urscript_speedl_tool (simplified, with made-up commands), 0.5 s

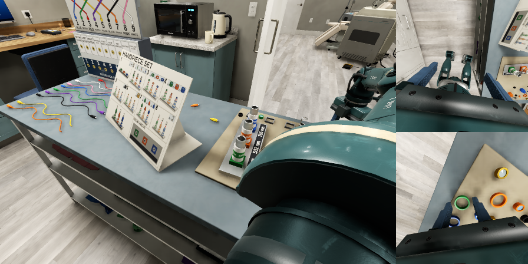R 527 423 544, 0 100 1, 23 0 -97, 48. L -241 53 129, 0 100 0, 68 0 73, 110. Base. Head -47 38. Camera 454, 0 62 79, 100 0 0

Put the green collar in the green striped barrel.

right: speedl(in_tool([-0.001, 0.000, 0.009, 0.00, 0.00, 0.00]), a=5)
right: rq_move(188)
left: speedl(in_tool([0.000, 0.000, 0.000, 0.00, 0.00, 0.00]), a=5)
left: rq_move(0)
set_base([0.000, 0.000, 0.000])
set_head([0.00, 0.00])
